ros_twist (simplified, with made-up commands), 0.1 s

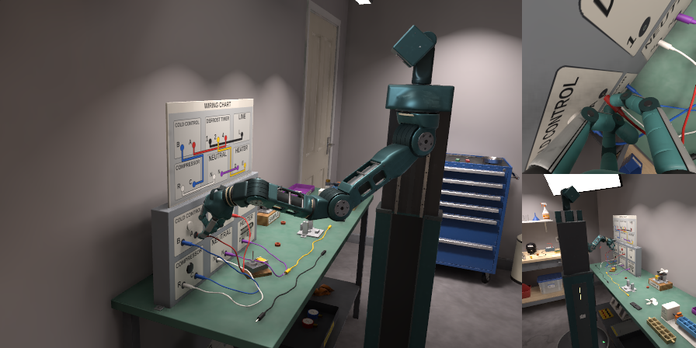R 458 -569 1049, 1 -55 -84, 0 84 -55, 19, tips 0 29 106, 9 5 149, -12 7 151. Base. Camera 1483 82 1504, -89 -40 -21, -41 91 3

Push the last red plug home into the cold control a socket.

twist: {linear: {x: -0.004, y: 0.002, z: -0.004}, angular: {x: 0.00, y: 0.00, z: 0.00}}
gripper: {position: 0.004}
thumb: {thumb_x: 0.000, thumb_y: 0.000, thumb_z: 0.000}
index: {index_x: 0.000, index_y: 0.000, index_z: 0.000}
middle: {middle_x: 0.000, middle_y: 0.000, middle_z: 0.000}
cmd_vel: {linear: {x: 0.000, y: 0.000}, angular: {z: 0.00}}
